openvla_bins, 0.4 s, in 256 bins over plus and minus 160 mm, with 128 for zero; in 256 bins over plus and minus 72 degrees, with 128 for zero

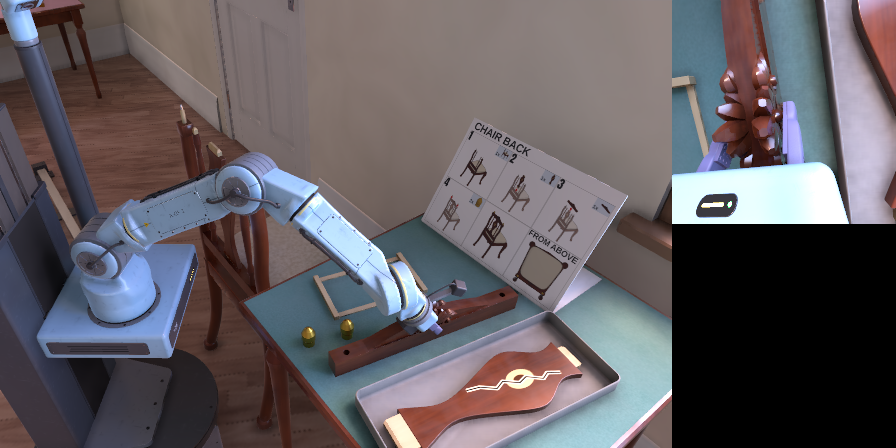R 203 212 1135, 52 49 70, 42 56 -71, 47. Base. Camera 1645, 0 -78 -62

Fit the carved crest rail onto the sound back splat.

128 122 123 128 128 128 133 128 128 128
